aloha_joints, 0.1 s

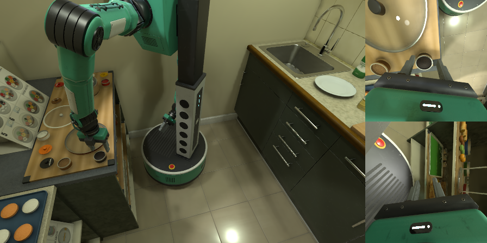R joints -4 5 -93 40 -139 -28 68, 51 96 519, 22 81 -55, 29 48 83, 34. L joints 55 120 -126 119 64 -24 -59, 56 600 892, 0 0 -100, -93 -36 0, 59. Torso joints 786. Base. Camera -506 918 1613, 30 -64 -71, -90 -44 2
[0.953, 2.087, -2.198, 2.078, 1.115, -0.423, -1.029, 0.54, -0.071, 0.094, -1.626, 0.702, -2.430, -0.480, 1.182, 0.31, 0.786, 0.000, 0.000, 0.000]

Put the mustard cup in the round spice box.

[0.943, 2.079, -2.195, 2.063, 1.135, -0.410, -1.044, 0.58, -0.071, 0.094, -1.626, 0.702, -2.430, -0.480, 1.182, 0.31, 0.786, 0.000, 0.000, 0.000]
